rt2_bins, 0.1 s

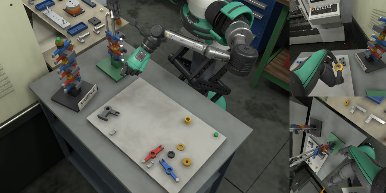R 403 -235 247, -2 99 -17, 40 -15 -90, 96, tips 15 -12 123, 21 106 124, 4 106 125, -13 107 122, -28 104 102. L 569 148 215, 28 -37 -89, -82 -57 -2, 15, tips 18 -25 107, 17 -66 109, 6 -45 63, -10 -43 56, -22 -41 51. Base. Camera 918 925 1079, -31 -55 -77, -86 50 -1

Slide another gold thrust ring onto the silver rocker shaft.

0 128 128 128 128 128 128 0 128 128 128 128 128 128 128 128 128 128 128 128 128 128 128 121 118 142 127 129 112 254 128 128 128 128 128 128 128 128 128 128 128 128 128 128 128 128 128 128
